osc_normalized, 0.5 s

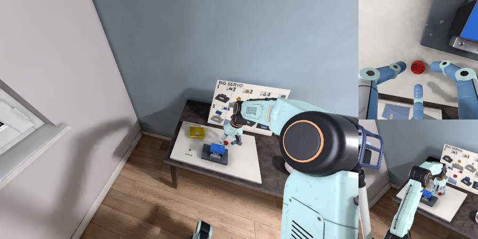R 527 166 56, 0 1 -100, 7 100 1, 50, tips 0 -33 146, 29 17 146, -28 17 147. Base. Camera 51 245 664, 60 30 -74, 45 -89 0

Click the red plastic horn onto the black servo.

[-0.005, -0.002, -0.124, 0.000, 0.000, 0.000, 0.42, 0.000, 0.005, -0.001, -0.011, -0.004, -0.001, 0.003, 0.003, 0.000, 0.000, 0.000, 0.000]
